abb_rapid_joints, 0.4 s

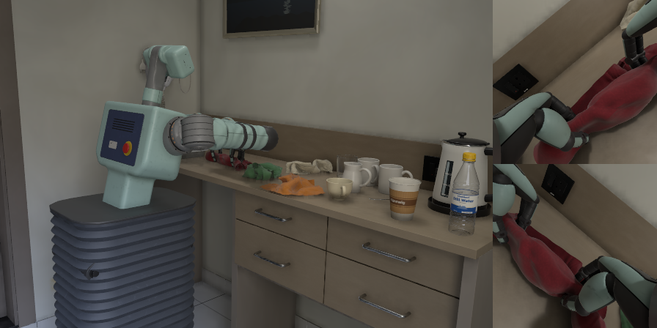R joints 94 26 -70 92 74 -98 120, 567 80 854, 1 16 -99, 100 -1 1, 4, tips 14 26 104, 18 46 104, 3 41 105. L joints 69 72 -52 113 78 -76 85, 579 215 855, 0 -15 -99, -100 1 0, 3, tips 13 -24 105, 17 -40 105, 3 -41 105. Torso joints 147. Base. Camera -797 -1386 1259, 68 70 -20, 72 -70 2
T_ROB_R: MoveAbsJ [93.8,25.7,-69.6,92.0,74.3,-97.8,119.7], vmax, fine, tool0;
T_ROB_R: g_MoveTo 4.5;
T_ROB_R: Set_thumb [13.7,26.1,104.2];
T_ROB_R: Set_index [17.8,45.6,104.0];
T_ROB_R: Set_middle [3.3,40.8,105.3];
T_ROB_L: MoveAbsJ [69.2,71.6,-52.1,112.7,77.7,-75.8,85.2], vmax, fine, tool0;
T_ROB_L: g_MoveTo 3.4;
T_ROB_L: Set_thumb [12.6,-24.5,105.0];
T_ROB_L: Set_index [17.3,-40.2,104.6];
T_ROB_L: Set_middle [3.1,-40.8,105.1];
Set_torso [147.0];
Set_base [0.0,0.0,0.0];

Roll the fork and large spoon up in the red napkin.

T_ROB_R: MoveAbsJ [94.9,26.1,-68.4,91.5,78.3,-99.0,119.1], vmax, fine, tool0;
T_ROB_R: g_MoveTo 0.0;
T_ROB_R: Set_thumb [13.7,39.3,100.2];
T_ROB_R: Set_index [16.8,41.1,102.5];
T_ROB_R: Set_middle [4.3,34.8,103.3];
T_ROB_L: MoveAbsJ [71.2,72.3,-52.2,112.4,82.5,-78.0,84.8], vmax, fine, tool0;
T_ROB_L: g_MoveTo 0.0;
T_ROB_L: Set_thumb [13.6,-41.5,100.0];
T_ROB_L: Set_index [16.3,-30.7,100.6];
T_ROB_L: Set_middle [4.1,-36.7,103.1];
Set_base [-0.1,0.0,0.0];
